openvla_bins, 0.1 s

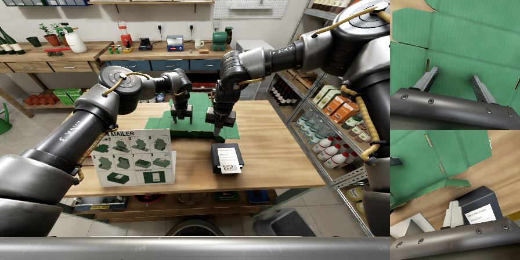R 96 14 582, -4 67 74, 97 20 -12, 0. L -68 -49 769, 1 55 84, 100 5 -4, 79. Base. Head 0 49. Camera 1419, 0 -66 -75

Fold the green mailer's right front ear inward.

128 129 129 128 126 125 0 128 128 128 128 128 128 184 128 128 128 128 128
